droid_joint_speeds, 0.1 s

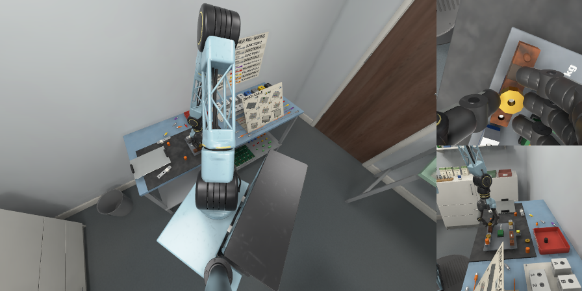R joints 63 44 20 130 -61 16 24, 394 -333 84, 0 0 -100, 98 -20 0, 23, tips 0 -22 175, 30 15 177, 0 25 179, -30 15 177. Torso joints 627. Base. Camera -25 140 967, 28 -50 -82, -87 -49 0

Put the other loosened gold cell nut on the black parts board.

[0.30, 0.09, 0.33, 0.00, -0.39, 0.20, -1.51, 0.94, 0.000, 0.000, 0.000, 0.000, 0.000, 0.000, 0.000, 0.000, 0.000, 0.000, 0.000, 0.000, 0.000, 0.000, 0.000, 0.00]
